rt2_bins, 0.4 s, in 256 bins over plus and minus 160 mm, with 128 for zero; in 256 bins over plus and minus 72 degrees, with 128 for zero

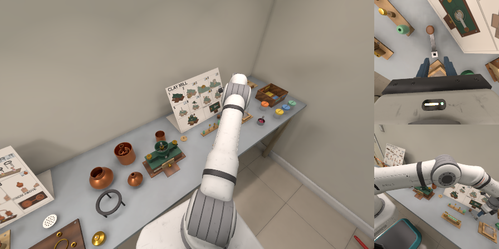R 552 -553 78, 0 0 -100, 87 -49 0, 36. Base. Camera -7 109 790, 59 -35 -73, -50 -86 0

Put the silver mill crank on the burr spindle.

0 128 127 124 128 127 130 171 128 128 128
